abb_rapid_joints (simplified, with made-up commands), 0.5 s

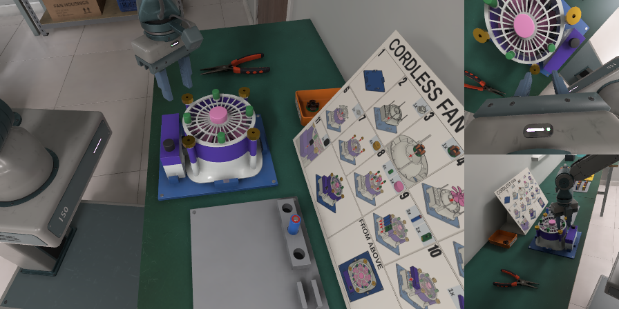R joints -13 6 8 117 -1 58 58, 426 134 153, 0 0 -100, -61 -80 0, 42. Torso joints 366. Camera 605 -335 542, -10 61 -78, 99 10 -5
MoveAbsJ [-13.0,5.6,7.7,117.0,-0.9,57.6,58.3], v10, fine, tool0;
g_MoveTo 41.5;
Set_torso [365.6];

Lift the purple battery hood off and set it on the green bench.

MoveAbsJ [-9.3,3.0,10.2,120.3,-0.6,56.8,-2.9], v40, fine, tool0;
